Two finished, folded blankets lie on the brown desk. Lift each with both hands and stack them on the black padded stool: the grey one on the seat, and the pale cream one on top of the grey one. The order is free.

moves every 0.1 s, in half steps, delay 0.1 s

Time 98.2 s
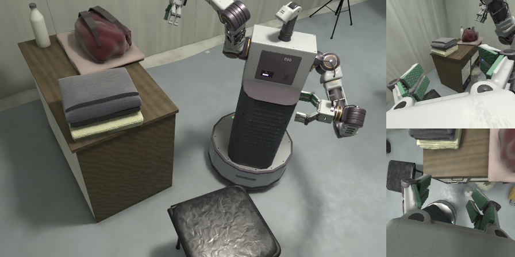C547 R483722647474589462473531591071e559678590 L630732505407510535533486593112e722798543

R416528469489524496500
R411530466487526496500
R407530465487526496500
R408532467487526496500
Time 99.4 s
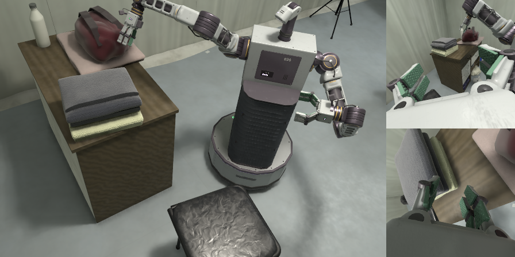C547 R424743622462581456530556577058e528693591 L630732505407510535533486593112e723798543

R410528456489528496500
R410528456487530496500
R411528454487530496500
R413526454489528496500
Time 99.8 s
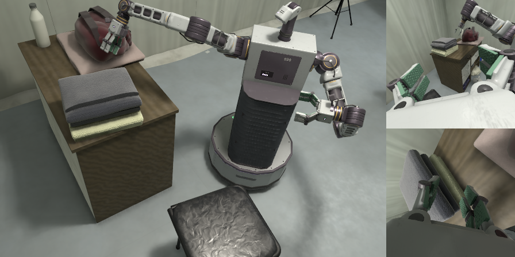C547 R404750612457579457548560564058e519701593 L630733505407510535533486593112e723798544

R413528452489528496500
R415532452489528496500
R419538455489526496500
R422550458489522496500
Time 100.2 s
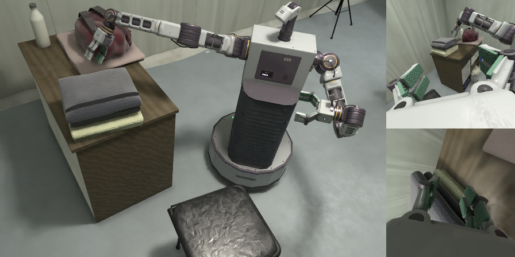C547 R386758602453579459562562548058e509711596 L630733505407510535533486593112e723798544

R429562463487518496500
R439574469486512498500
R448580474488508500500
R459582478490504500500
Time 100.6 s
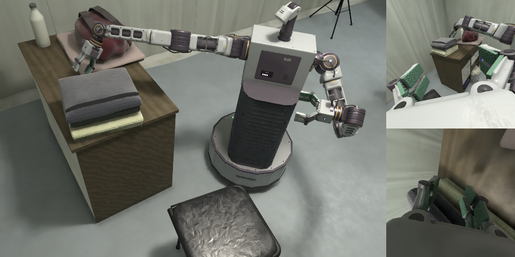C547 R372775594452577457569563536058e499724604 L630732505407510535533486593112e723798544

R467580482490502500500
R474570487490500500500
R477558490492500501500
R485540493494500501500
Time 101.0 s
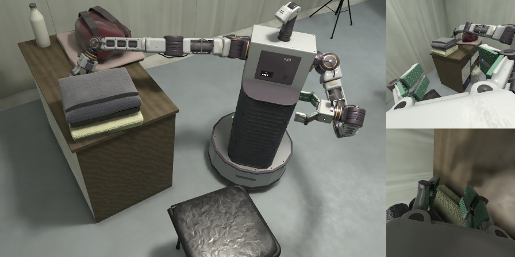C547 R365791590453574452569565532058e492737612 L630733505407510535533486593112e723798544

R491526496
R496510497498500502500
hold
hold
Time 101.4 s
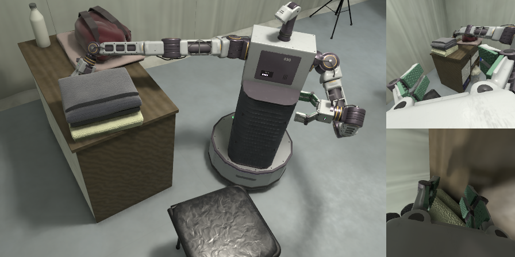C547 R363795590452573451569565530058e491741615 L630733505407510535533486593112e723798544

hold
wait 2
R506496501
R508494501
hold
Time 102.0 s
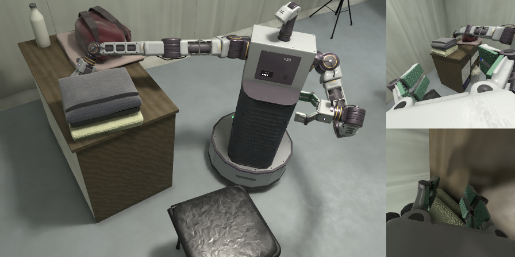C547 R364795590452573451569566530058e491740614 L630733505407510535533486593112e723798544

hold
hold
R505494497
R506494491500498500500
R505494485
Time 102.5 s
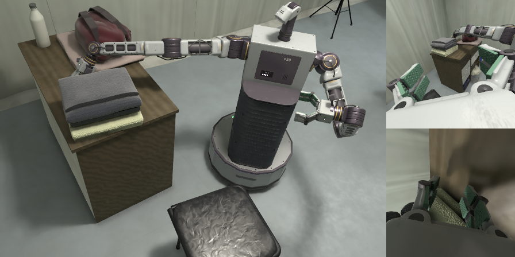C547 R364795589453573451569566531058e491740614 L630732505407510535533486593112e723798544

R505494483
R506492479
R506494479
R506494479
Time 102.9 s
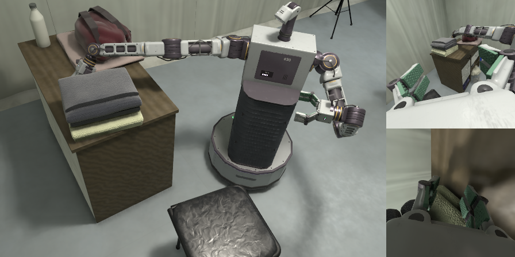C547 R364795585453573451569565531058e492740612 L630733505407510535533486593112e723798544

R505494483
R511494486500500498500
R521496487503500496500
R527496485503500494500
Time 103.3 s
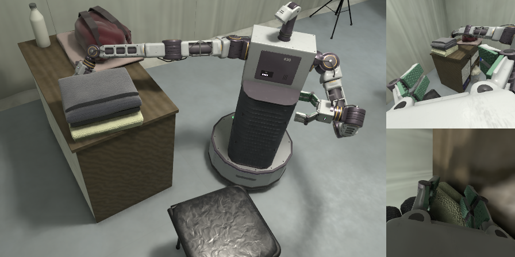C547 R365795581454574451570565531058e493740610 L630733505407510535533486593112e723798544

R532496479505500493500
R537496474506500491500
R542496471506500491500 L504498501
R541496473506500491500
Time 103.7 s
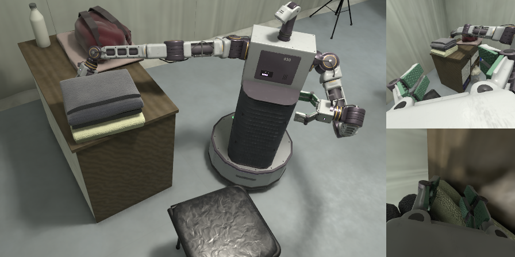C547 R371795577457578455573560534057e497736602 L630733505407510535533486593112e723798544

R539498474504502491500
R535498476504502491500
R530498479504500491500
R526498482504498491500
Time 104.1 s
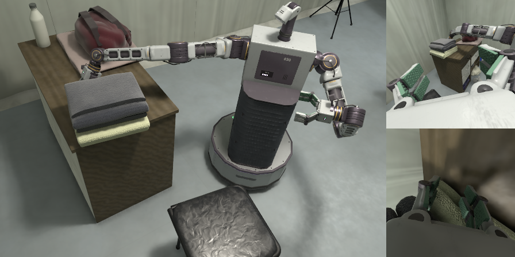C547 R377795573460582458576555535057e500734596 L630733505407510535533486593112e723798544

R523498486503498492500
R516498489
hold
hold
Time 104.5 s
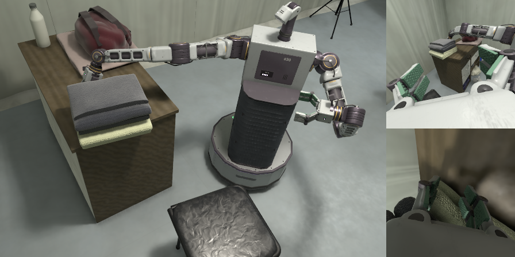C547 R380795571463583459577552536057e501733594 L630733505407510535533486593112e723798544

hold
hold
R508490510
R508480526
R509466538502498500500
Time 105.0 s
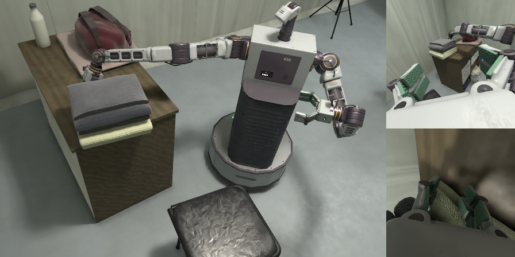C547 R380795573463583459577552536057e502732594 L630733505407510535533486593112e723798544

R512450545503496505490
R520428536508490512473
R528410523515486517500 L504498503
R535398510519482522500 L504498501
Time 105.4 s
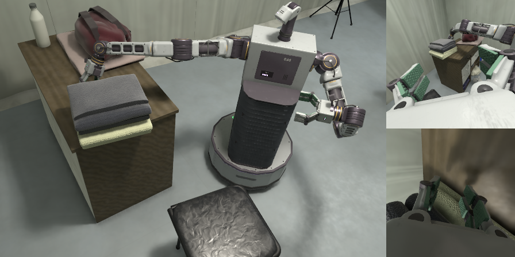C547 R383783580460583461572555542039e507722590 L630732505407510535533486593112e723798544

R537396507518482524500
R537394507518482524500
R537394507520480524500
R538402501522480524500
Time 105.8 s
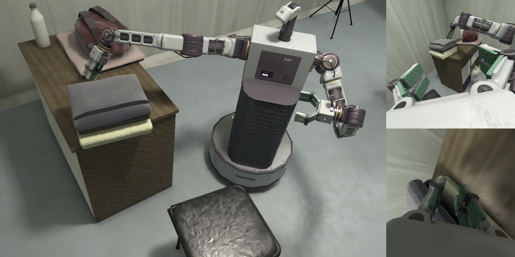C547 R391761582450580466556559558031e520711583 L630733505407510535533486593112e723798544

R540410493522480522500
R542424483525480521500
R543440477527480519500
R542458467528480515500 L502498502
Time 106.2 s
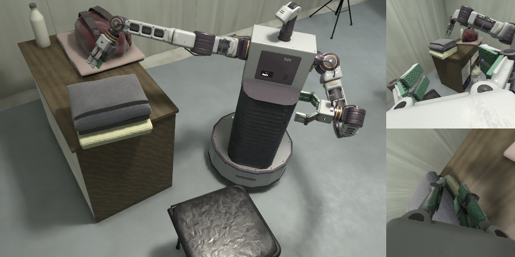C547 R399744580442576471536555575031e532707576 L630733505407510535533486593112e723798544

R544470459528480513500
R545484453530480512500
R544494447532482512500
R543504441533484510500
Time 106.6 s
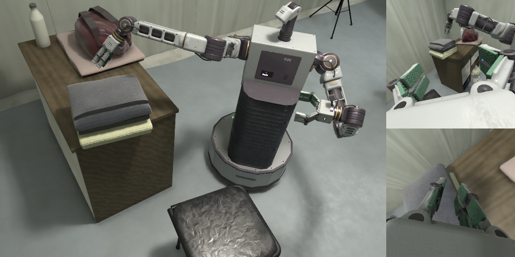C547 R408739570438576479519540590031e544711567 L630733505407510535533486593112e723798544

R543510439531484508500
R541510440531482508500
R539508440533482508500
R535504439533484510500
